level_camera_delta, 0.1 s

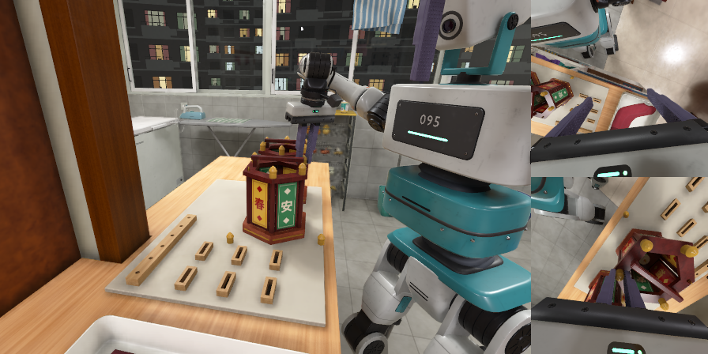R 115 221 770, -6 98 17, -94 0 -33, 20. L 230 -13 323, 0 100 0, 30 0 -95, 128. Base. Camera 442, 0 34 94, 100 -1 0

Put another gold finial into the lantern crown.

R500502500500500500518 L500500500 B500500500
